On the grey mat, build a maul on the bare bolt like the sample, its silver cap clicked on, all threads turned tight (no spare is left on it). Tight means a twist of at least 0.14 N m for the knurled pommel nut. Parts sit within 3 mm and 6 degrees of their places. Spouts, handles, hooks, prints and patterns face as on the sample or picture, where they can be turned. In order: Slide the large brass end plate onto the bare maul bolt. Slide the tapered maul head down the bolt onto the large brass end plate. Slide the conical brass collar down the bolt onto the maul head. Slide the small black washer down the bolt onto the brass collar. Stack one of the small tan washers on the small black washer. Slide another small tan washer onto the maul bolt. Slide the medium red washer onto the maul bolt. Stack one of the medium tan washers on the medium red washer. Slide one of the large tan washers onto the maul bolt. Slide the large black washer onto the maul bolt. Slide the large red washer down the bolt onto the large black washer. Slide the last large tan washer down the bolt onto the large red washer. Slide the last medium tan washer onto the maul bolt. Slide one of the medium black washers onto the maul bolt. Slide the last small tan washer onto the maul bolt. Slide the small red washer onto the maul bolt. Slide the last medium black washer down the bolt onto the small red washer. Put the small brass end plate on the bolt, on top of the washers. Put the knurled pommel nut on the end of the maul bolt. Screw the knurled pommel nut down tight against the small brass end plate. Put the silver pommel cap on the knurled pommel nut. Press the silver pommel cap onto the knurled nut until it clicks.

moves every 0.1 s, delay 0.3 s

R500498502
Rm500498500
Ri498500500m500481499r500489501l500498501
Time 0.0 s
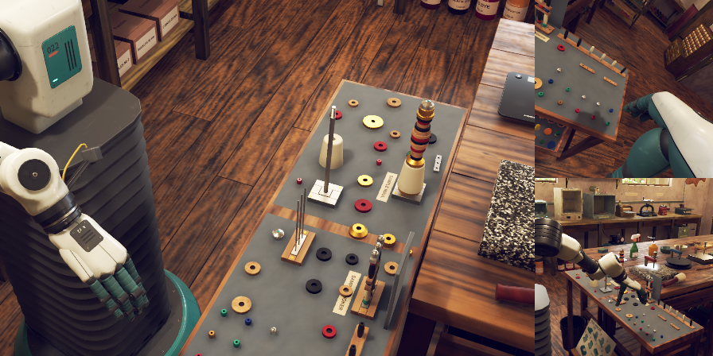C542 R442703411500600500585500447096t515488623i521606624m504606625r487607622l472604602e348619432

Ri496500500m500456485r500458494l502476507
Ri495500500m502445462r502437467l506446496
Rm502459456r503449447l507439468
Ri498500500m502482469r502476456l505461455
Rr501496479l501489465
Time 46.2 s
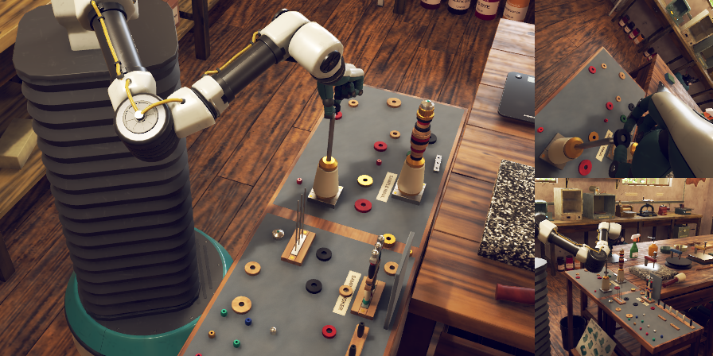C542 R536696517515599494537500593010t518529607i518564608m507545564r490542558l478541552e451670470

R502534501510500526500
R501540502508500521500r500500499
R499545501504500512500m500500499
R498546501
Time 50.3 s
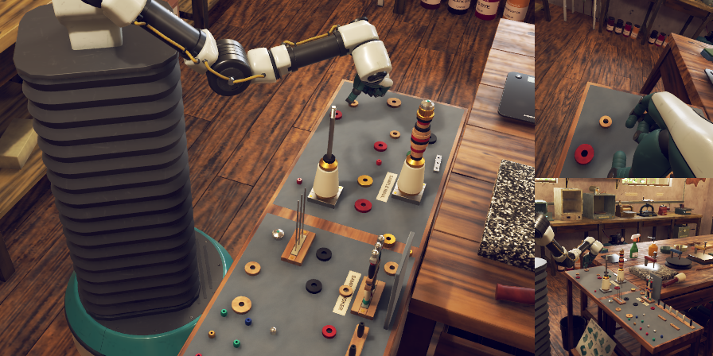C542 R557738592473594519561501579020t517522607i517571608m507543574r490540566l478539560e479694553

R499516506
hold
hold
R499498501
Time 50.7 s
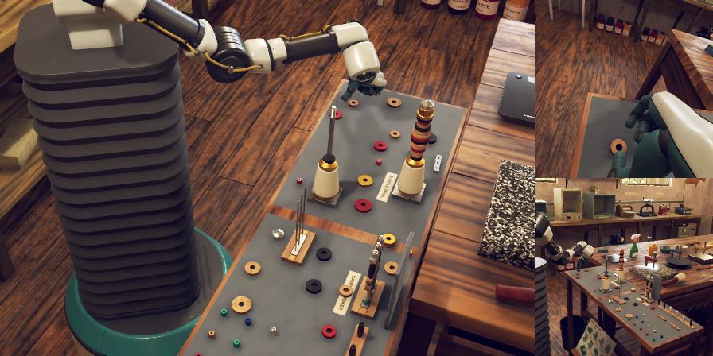C542 R557748605475594521566500575021t517522607i517571608m507543574r490540566l478539560e477692563

hold
R499500501
R499506500
R499513500
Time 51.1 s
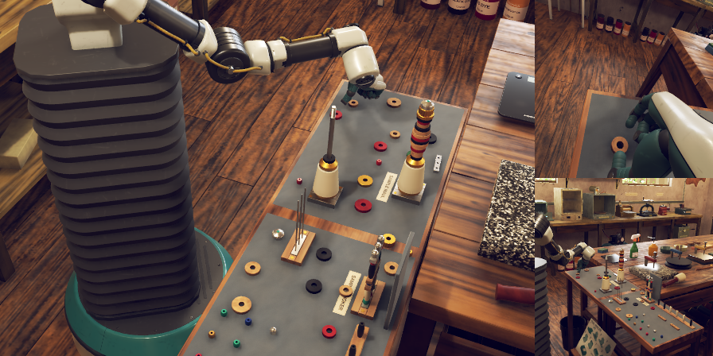C542 R557749605476595521566500575021t517522607i517571608m507543574r490540566l478539560e477692563

R499514500
R500511501
R499507501
R499504501t501505500i501495500
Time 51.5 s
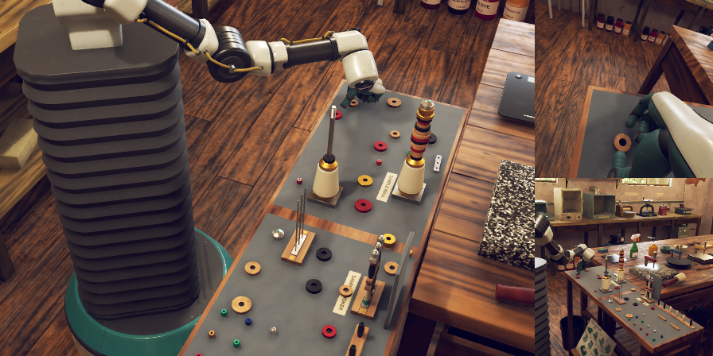C542 R557753605475595521566500575021t517522607i517571608m507543574r490540566l478539560e478692563

R499501500
R498501500i500495500
Ri501495500
Rt499502500i500495500
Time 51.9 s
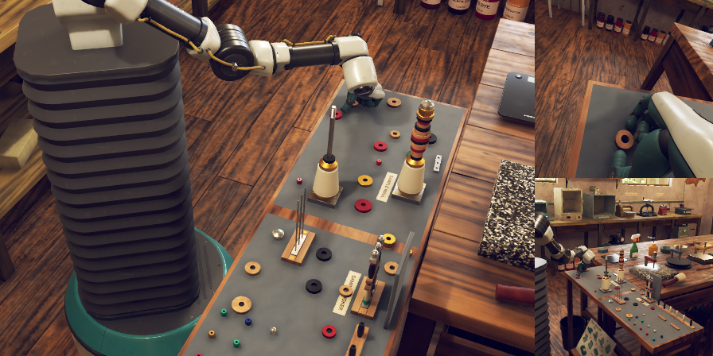C542 R557756605476595522566500575019t517522607i517571608m507543574r490540566l478539560e479690563

Rt500502500i501495500
Rt499500499i500499499
Rt499502499i500498498m500500498r500500498l501501498
R498496501t499503499i500497498m500500497r500500497
R498487501t500504499i501496499m500500497l501500497
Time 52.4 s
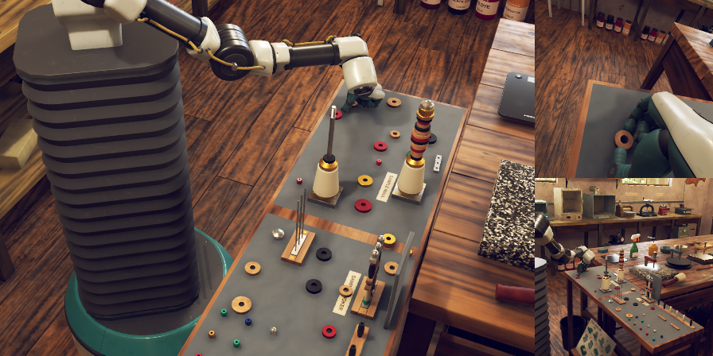C542 R557756605476595521566500575012t518526606i518564608m507543574r490540566l478539560e479690563

R499473496t500503499m500500497r500500497l500500497
R498460487500499500500t500501499i501497499m500500497r500500497
R497452473501498501500i500497499m500500497l500501498
R496452460501496501500m500501498r500501499
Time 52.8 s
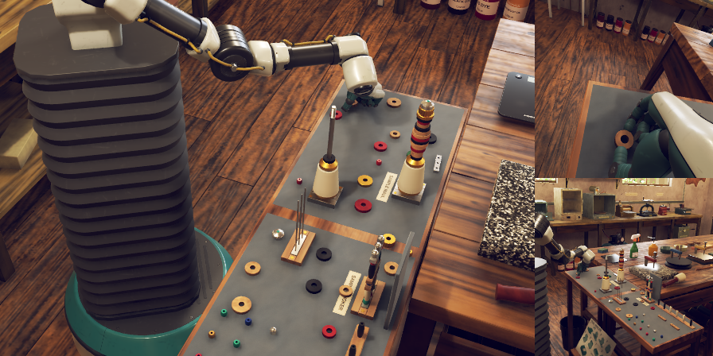C542 R557755605476595521566500575011t518528606i518563608m507543571r490540563l479539557e478691563

R496455450501496501500i500496499
R495459446501496501500r500501499
R494460445501495501500t500502499i501495498m500500499l500500499
R493460445501495501500m500500498r499501498l500501498
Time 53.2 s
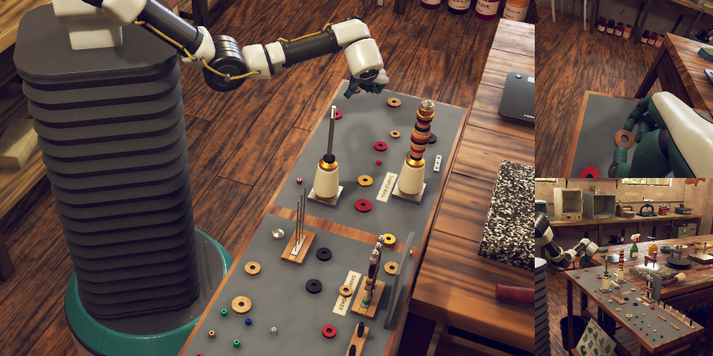C542 R556738595475594522564499577011t518528606i518564608m507543568r490540560l479540555e476695557

R493461445501496501500t500503499m500500497
R492461444500496501500r500501498l500501498
R491462445500496500500m500501498r500501498
R490462445500497500500
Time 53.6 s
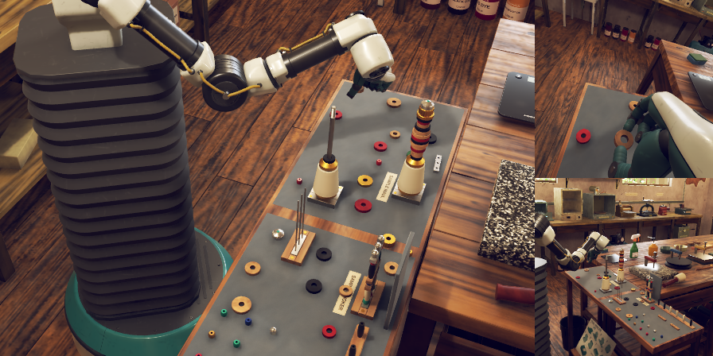C542 R554722573473594521560499580011t518528606i518563608m507544566r490541559l479540554e478696540

R488463445499497500500
R485464444
R482467445499498500500t499502498
R479472448499498500500
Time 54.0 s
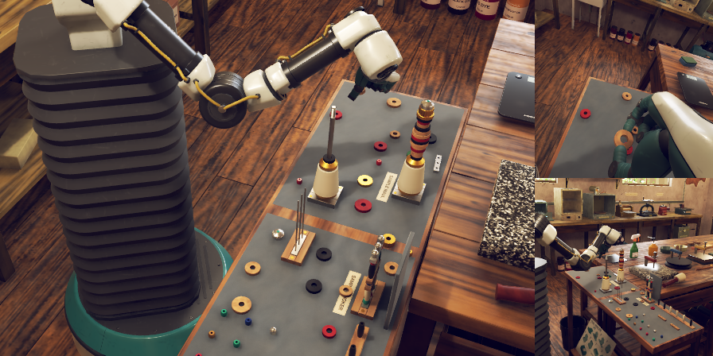C542 R551707550473594520556499583011t518528607i518563608m507545564r490542557l478541552e479691519

R480479457
R483486468500499500500
R489492483500499500500
R494496494t500500499i500498500m500499501r500500501l500500501
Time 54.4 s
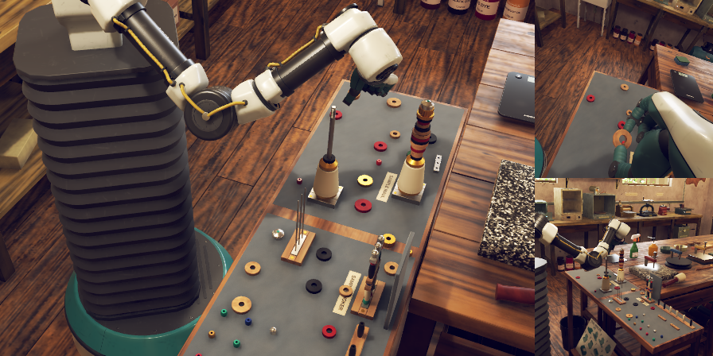C542 R546696530473595518553500585010t518528607i518563608m507545564r490542557l478541552e475682497

R498498500m500499503r500499502l501499502
hold
Rm500500503r500499502l501499502
hold
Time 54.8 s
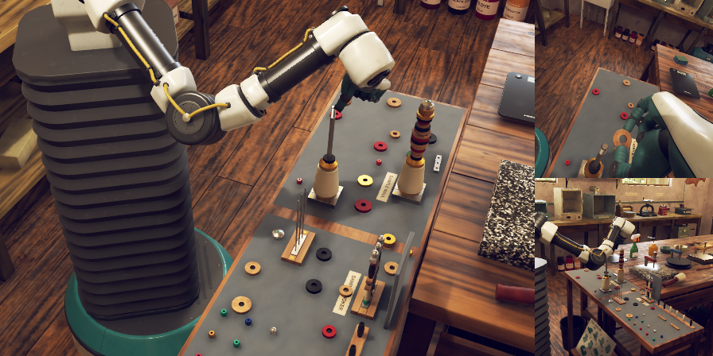C542 R540691518473595517552500585011t518528607i518563608m507545564r490542557l478542552e470677487

hold
R492499501495500502500
R485499501490500503500
R485500502488500504500
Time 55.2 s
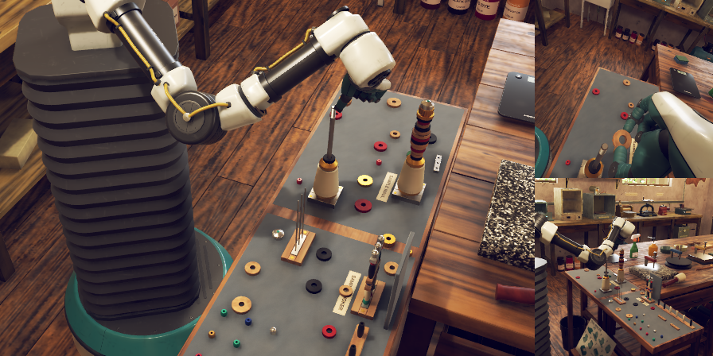C542 R540691518472595517552500585011t518528606i518563608m507544567r490541560l479540554e470677487

R489502501489500504500
R495504502493500502500i500497499
R498506501i500498499
R499508501
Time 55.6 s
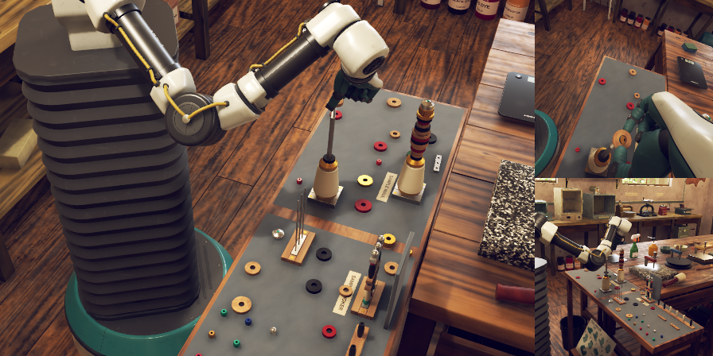C542 R535692518468595505552513584011t518528606i518563608m507544568r490541560l479540554e469678488

R498509500
R498513501
R499521501
R499536501
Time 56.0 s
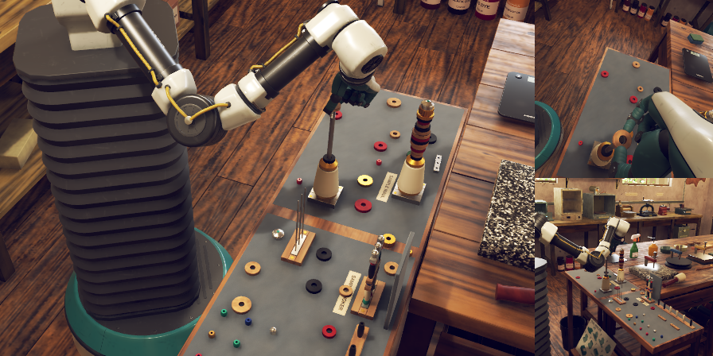C542 R535695517467594501552517584011t518528606i518563608m507544568r490541560l479540554e470681490

R499547501
R499552501
R499551501
R499540501
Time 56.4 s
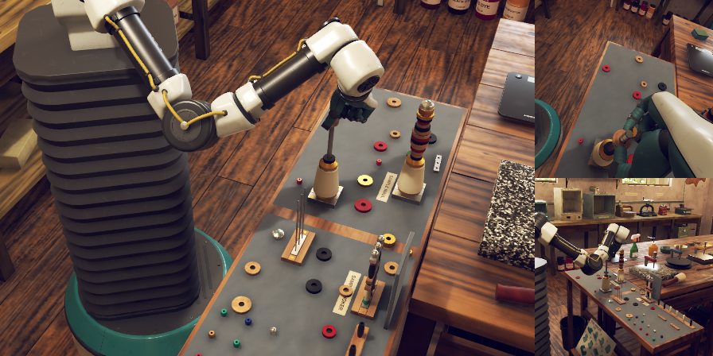C542 R535704517467594501552517584011t518528606i518563608m507544568r490541560l479540554e467684491

R499526501
R500510500i500499500
Rt500499500i500501500
R499498501t500496501i500503500
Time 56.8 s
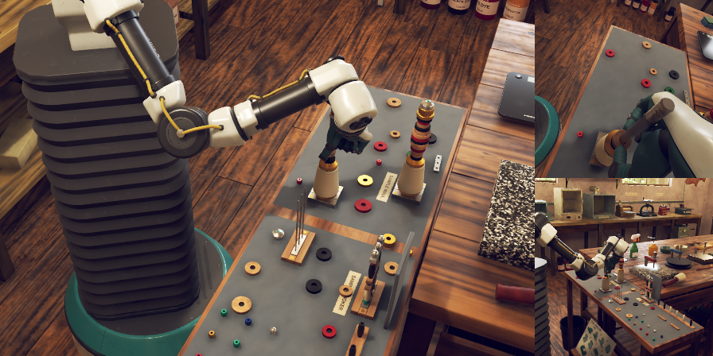C542 R535724518467594501552517584011t518528606i518563608m507544568r490541560l479540554e463692496

Rt499495501i499505500
Rt499497500i499505500
Rt499500500m500500503r500500502l500500502
Rt500501499m500499505r500500503
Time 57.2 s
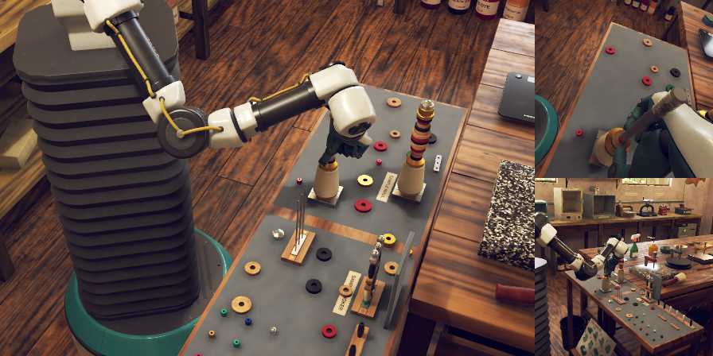C542 R535727517467594501552517584014t518525607i518565608m507544568r490541560l479540554e462693497

R503496498t500498500i500503500m500499505r500501503
R511494493r500500502l500500502
R523493496499503499500m500500502r500500502
R534494509499508498500l500500502
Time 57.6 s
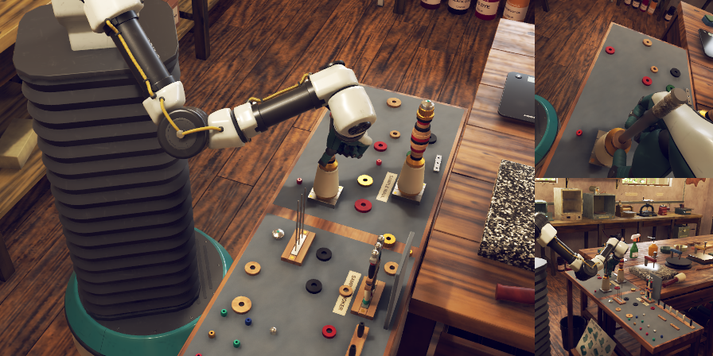C542 R535727517467594501552517584017t517524607i517569608m507543571r490541562l479540556e462693497

R537498528500513497500r500500502
R534504546500518495500r500499501
R529509556501521494500r500499501l500499501
R528510559502523494500r500499501
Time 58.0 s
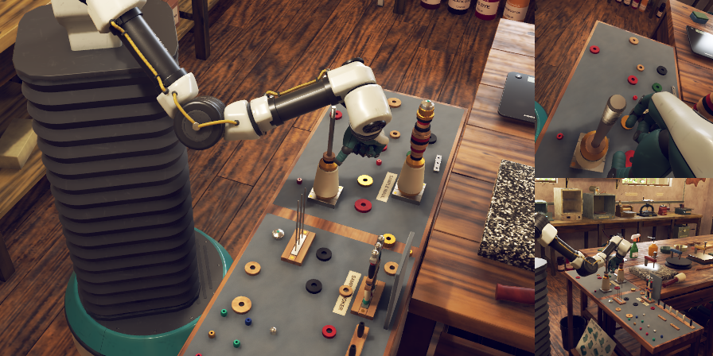C542 R545726518469595503558517580021t517521607i517572608m507543574r490541564l478540558e470691502

R529512557503524495500
R532514556504524496500l501500500
R533516555505524496500
R534518554506524496500
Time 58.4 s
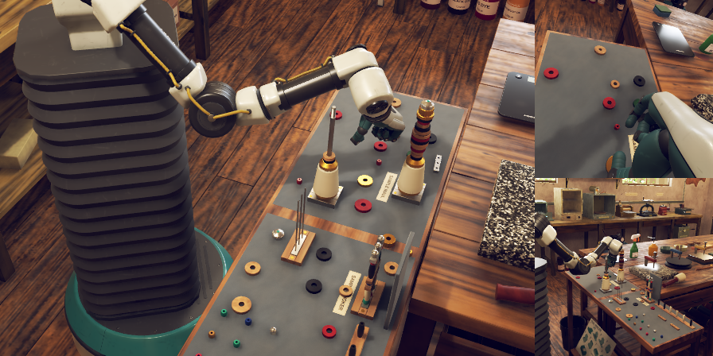C542 R559730540477596513579511560021t517521607i517572608m507543574r490540566l478539559e474696519

R532522551506522496500
R528526545505520497500
R519527532504515497500
R510525518502508498500
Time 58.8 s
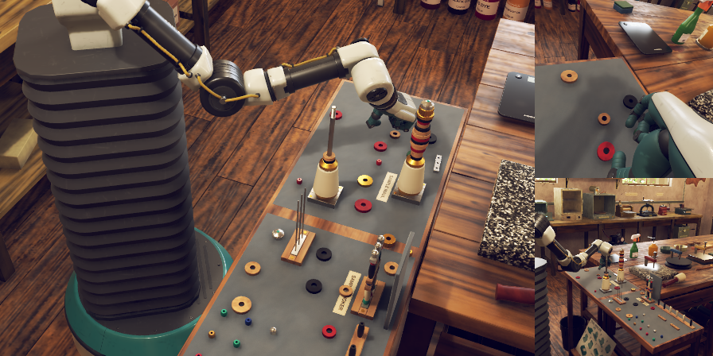C542 R573737562487596526595504532021t517521607i517572608m507543574r490540566l479539559e476697539

R502518506
R499508501500501499500
hold
hold
